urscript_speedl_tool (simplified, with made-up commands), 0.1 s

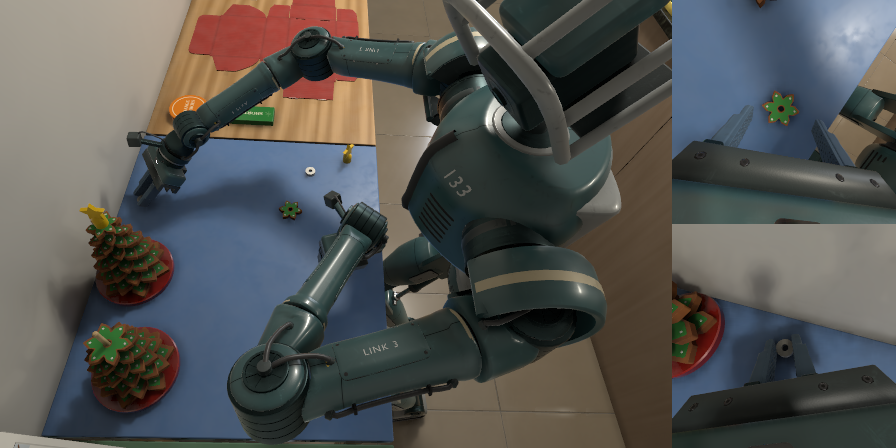R -389 808 586, -62 71 -34, -49 -2 87, 23. L 65 772 425, -7 96 25, 96 0 30, 83. Base. Camera 829, 5 84 55, 100 -6 0

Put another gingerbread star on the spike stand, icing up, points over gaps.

right: speedl(in_tool([0.092, -0.110, -0.126, 0.00, 0.00, 0.00]), a=5)
right: rq_move(221)
left: speedl(in_tool([0.000, 0.000, 0.000, 0.00, 0.00, 0.00]), a=5)
left: rq_move(64)
set_base([0.000, 0.000, 0.00])
